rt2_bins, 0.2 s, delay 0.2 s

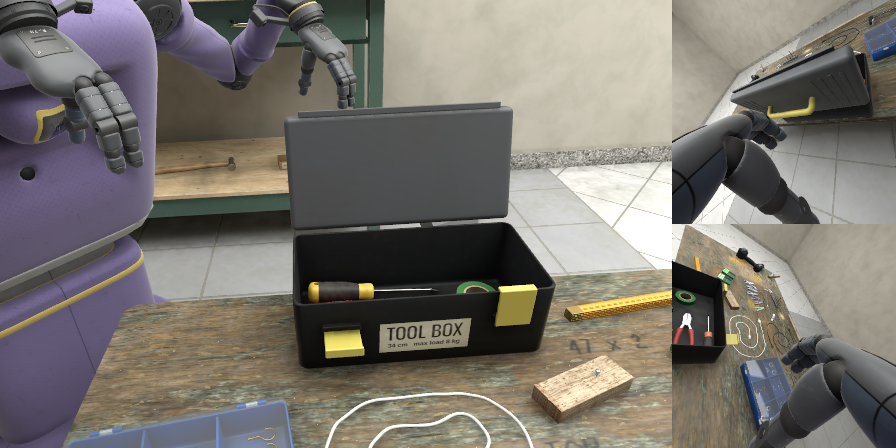R 479 10 332, -1 0 -100, 100 0 -1, 83, tips 17 -11 104, 26 92 107, 7 92 107. L 388 452 266, -3 -1 -100, -100 0 3, 83, tips 17 11 104, 26 -92 107, 7 -92 107. Camera 977 -183 509, -57 64 -51, 76 65 -3

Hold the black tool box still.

0 128 128 129 128 128 128 0 128 128 128 128 128 128 128 128 128 128 128 128 128 128 128 0 128 128 128 128 128 128 128 128 128
